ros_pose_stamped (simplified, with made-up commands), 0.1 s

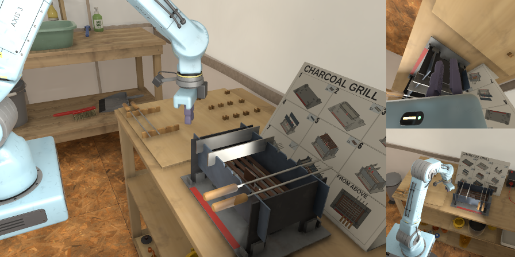R 521 -82 158, 0 -1 -100, 63 78 0, 14. Base. Camera 209 -739 510, 39 79 -47, 90 -44 1
pose: {position: {x: 0.5215, y: -0.0818, z: 0.1576}, orientation: {x: 0.335, y: 0.942, z: -0.002, w: 0.003}}
gripper: {position: 0.0140}
base: {forward: 0.0000, left: 0.0000, turn_left: 0.000}

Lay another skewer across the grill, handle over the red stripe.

pose: {position: {x: 0.5164, y: -0.0277, z: 0.1445}, orientation: {x: 0.400, y: 0.917, z: -0.002, w: 0.003}}
base: {forward: -0.0001, left: 0.0000, turn_left: 0.000}
